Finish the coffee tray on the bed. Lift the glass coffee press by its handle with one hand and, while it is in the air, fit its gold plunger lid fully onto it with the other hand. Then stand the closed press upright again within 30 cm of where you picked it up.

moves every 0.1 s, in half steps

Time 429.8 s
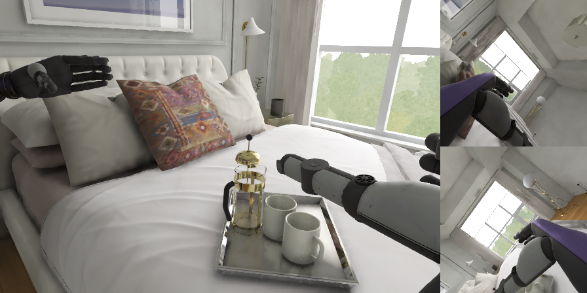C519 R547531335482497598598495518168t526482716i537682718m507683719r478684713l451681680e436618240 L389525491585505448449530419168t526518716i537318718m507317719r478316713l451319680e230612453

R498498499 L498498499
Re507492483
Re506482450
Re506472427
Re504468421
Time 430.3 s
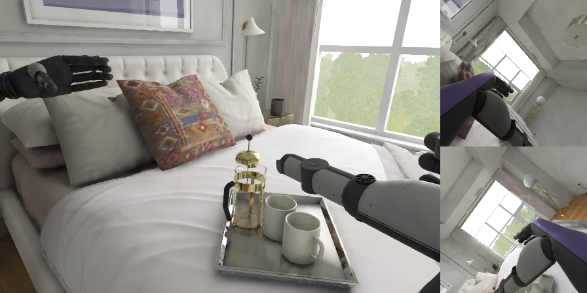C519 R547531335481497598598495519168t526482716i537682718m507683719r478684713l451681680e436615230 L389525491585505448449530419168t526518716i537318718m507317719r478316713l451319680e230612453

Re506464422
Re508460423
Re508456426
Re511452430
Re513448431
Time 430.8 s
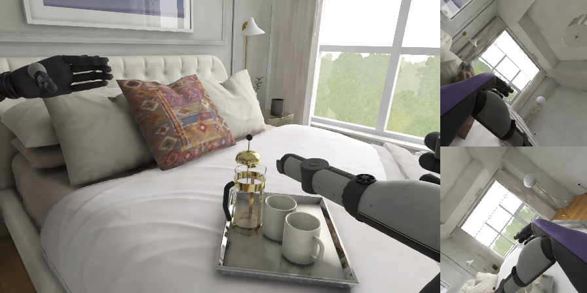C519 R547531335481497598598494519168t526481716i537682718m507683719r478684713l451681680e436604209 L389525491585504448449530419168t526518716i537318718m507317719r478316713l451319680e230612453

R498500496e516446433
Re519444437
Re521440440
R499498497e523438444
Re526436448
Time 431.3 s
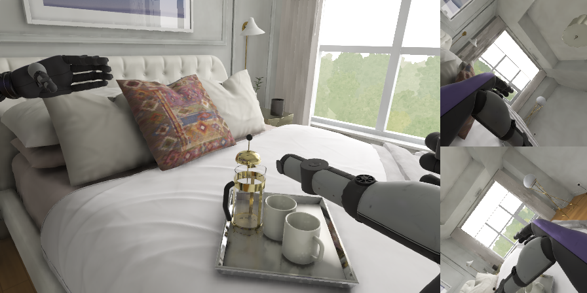C519 R547531335481497598598494518168t526481716i537682718m507683719r478684713l451681680e437590192 L389525491585504448449530419168t526518716i537318718m507317719r478316713l451319680e230612453

Re528436452
Re528436456
Re529436462
Re529436466
Re531438472
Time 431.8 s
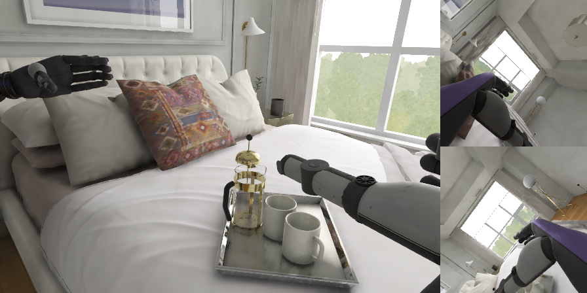C519 R547531335482497598598495518168t526481716i537682718m507683719r478684713l451681680e439576180 L389525491585504448449530419168t526518716i537318718m507317719r478316713l451319680e230612453

Re531442474
Re533446480
Re532448481
Re531450486
Re531454490
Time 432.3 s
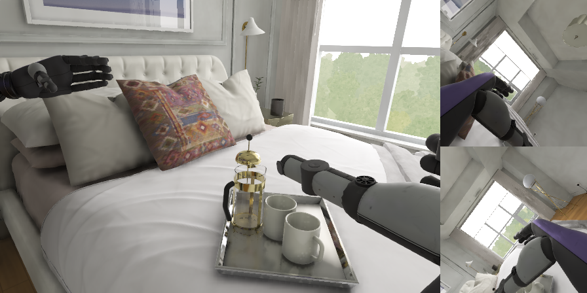C519 R547531335482496598598495518168t526481716i537682718m507683719r478684713l451681680e441564173 L389525491585504448449530419168t526518716i537318718m507317719r478316713l451319680e230612453

Re530458492
R499498497e532458493
Re530466497
Re531468499
Re531466499
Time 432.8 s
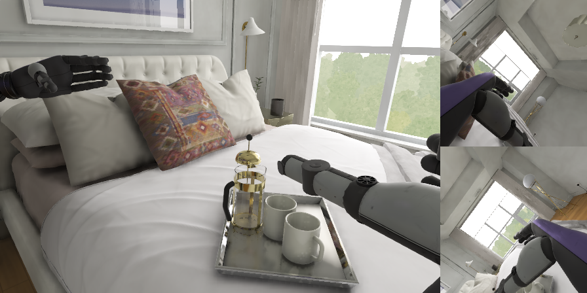C519 R547531334482497598598495518168t526481716i537682718m507683719r478684713l451681680e442556170 L389525491585505448449530419168t526518716i537318718m507317719r478316713l451319680e230612453

hold
Re528474503
hold
R497498501t500504501i500496501m500496500r500496500l500497502e528474503 L499498497t500496501i500504501m500504500r500504500l500503502
R491504507500504500500t500511501i500488501m500488500r500488500l500491505e526478504 L510502499503500502500t500489501i500512501m500512500r500512500l500509505
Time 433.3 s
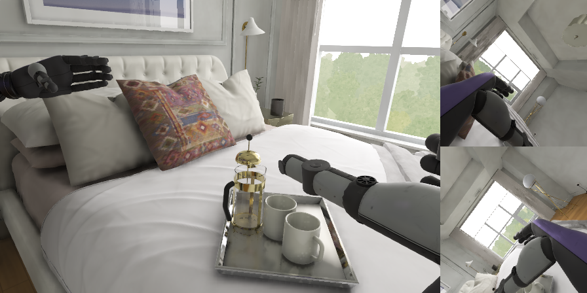C519 R547531335482497598598495518168t526483717i537681719m507682719r478683713l451680681e444550168 L389525491585505448449530419168t526517717i537319719m507318719r478317713l451320681e230612453

R484510516499508502500t500512501i500486501m500488500r500488500e522486506 L524504498509502505500t500488501i500514501m500512500r500512500
R476518530499514502500t500513500i500489500m500488500r500488500l501493504 L545508499513504510500t500487500i500511500m500512500r500512500l501508504
R466524543499518502500t500512500i500490500m500488500r500488500l501491504 L566510499518504513500t500488500i500510500m500512500r500512500l501509504
R456534555498522503500t500512500i500490500m500488500r500488500l501490504 L584514498524502519500t500488500i500510500m500512500r500512500l501509504
R450540561498524503500t500513500i500490500m500488500r500488500l500490504 L593518499527502521500t500488500i500510500m500512500r500512500l500510504
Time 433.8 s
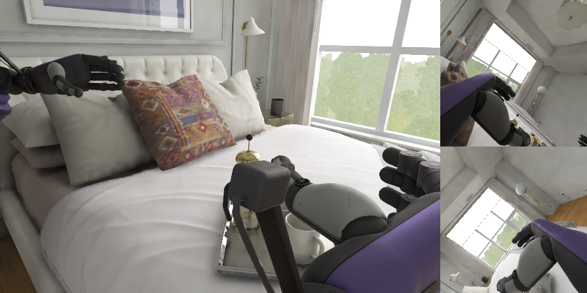C519 R542537344497498600600496503130t527504718i537660720m507661719r478661713l452663689e446544166 L404529491582520446442535426129t526496718i537341720m507340719r478339713l452336688e239607468

R451538560499522502500t500512500i500490500m500488500r500488500l500488503e581472536 L589516499526500520500t500495500i500508500m500505500r500505500l500509503
R456534555499518502500t500511500i500490500m500488500r500488500l499488501e593474547 L582514499525500517500t500496500i500503500m500505500r500505500l500504501
R464524546496510502500t500510500i500489500m500488500r500488500l500489500e592466552 L567510497521498512500t500499500i500499500m500501500l500502500
R476514530496504502500t500510500i500489500m500488500r500488500l500491499e576460540 L542506499514496508500t500488500i500504500m500504500
R485506517497498501500t500510500i500489500m500488500r500488500l500490500e558462532 L522502499509496505500t500497500i500501500m500501500
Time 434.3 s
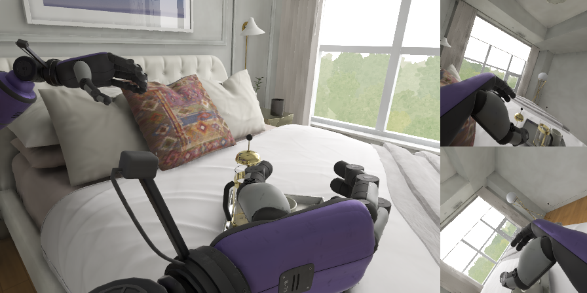C519 R533546357518499598598498482089t527524718i537640720m507638719r478639713l452641691e462539174 L424535490575543449434539436108t527483718i537349720m507348719r478348713l452344691e256597485

R488504512500498500500t500509500i500488500m500488500r500488500l500489500e550466525 L515500497506496501500t500488500i500507500m500505500
R489504510500500500500t500509500i500487500m500488500r500488500l500488500e548472528 L518500497506498501500t500505500i500500499m500501500
R488508509499502502500t500509500i500487500m500488500r500488500l500489500e549474531 L518506497505500503500i500499500m500499500
R486506508497502501500t500510500i500487500m500488500r500488500l500489500e548474533 L517502498505500503500i500497500m500498500
R487504506497504501500t500510500i500486500m500488500r500488500l500488500e551468535 L517500498505500503500
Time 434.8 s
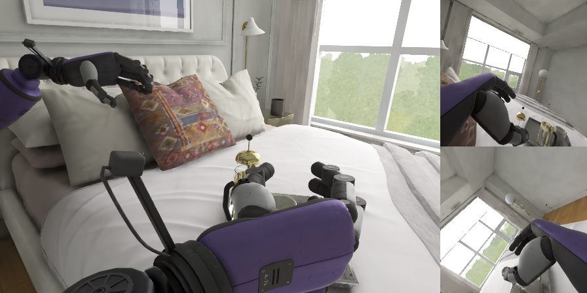C519 R531549360521500598598498479053t527539718i537619720m507618719r478618713l452622691e469534179 L429536490573548451433540438111t526487718i537349720m507349719r478348713l452344691e261596487

R491506504497504501500t500510500i500493500m500495500r500495500l500495500e547474534 L518500497505500503500t500501500
R493506508497502501500t500511500i500494500m500495500r500495500l500495500e526512527 L519502499507500504500
R490506513499502502500t499500500m500499500l500497500e505564526 L520504498507500504500
R483510520499506502500t500506498i500493498m500495499e491614532 L528504496509500505500
R476516525497508501500t500504500i500499500m500498500e484638546 L539504497512502507500
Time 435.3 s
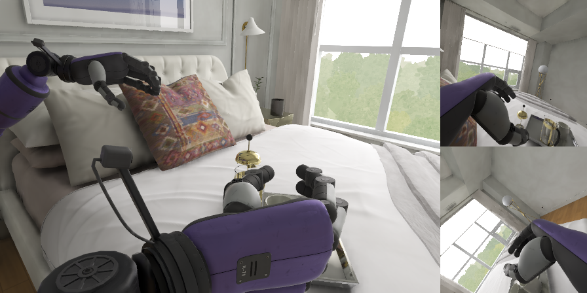C519 R528551364528502596596499472033t526550717i536608719m507611719r478611713l452615691e474540185 L436538490570554454430541442112t526487718i537349720m507349719r478348713l452344691e267593491

R474516529500510500500i500501500e481644556 L545506499514502508500
R476518530500510500500t500502501e483632564 L546506497514502508500
R474518533500510500500t500507498i500496499m500497499 L549506496514500508500
R471524538499512502500t500501500i501500500m500499500e489616586 L556510496516500509500
R470528540501512503500i500501500e487612597 L563512495517502510500
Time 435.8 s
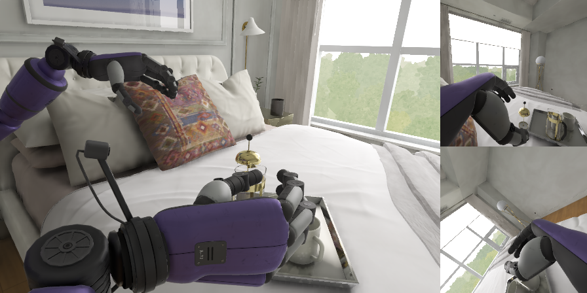C519 R522557373540504591591499460027t527555717i537608719m507609719r478611713l452615691e469573202 L450542490563567460424541449112t526487718i537349720m507349719r478348713l452344691e281585497

R469528545501512503500m500501500e479612603 L566512495519502511500
R468534546499514502500m500501500e469610609 L570512495519502511500
R466532550500514500500e463600615 L575512495521500512500
R462536552501514503500e458590615 L580514494521500512500
R462542552501516503500e453580616 L586516492522502510500
